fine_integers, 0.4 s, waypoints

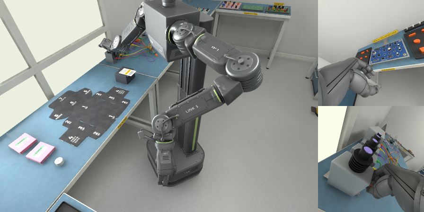R 231 -709 858, 5 -8 -100, -83 -56 1, 5, tips 9 34 103, 20 50 105, 5 52 106, -9 36 47, -19 35 43. L 358 560 1032, 9 -2 -100, -29 -96 0, 26, tips 13 -20 104, 20 -59 106, 5 -59 105, -8 -34 56, -18 -33 50. Base. Camera 474 867 1677, -27 -68 -68, -91 41 -4
23112,-70943,85798,27252,-14534,1278,478,942,3392,10307,1988,5042,10544,465,5218,10589,-875,3569,4690,-1882,3479,4255,35843,56031,103193,30923,-4660,1384,2570,1270,-2025,10449,1968,-5857,10584,515,-5853,10537,-807,-3358,5565,-1789,-3286,5035,0,0,0

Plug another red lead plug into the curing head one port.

22825,-70917,85701,27308,-14421,1343,0,2028,7546,7031,1497,2473,9128,376,2655,9058,-889,3581,4679,-1858,3480,4245,36071,55930,103159,30926,-4660,1360,2569,1269,-2025,10449,1968,-5857,10584,515,-5853,10537,-807,-3358,5566,-1789,-3285,5034,20,-11,8
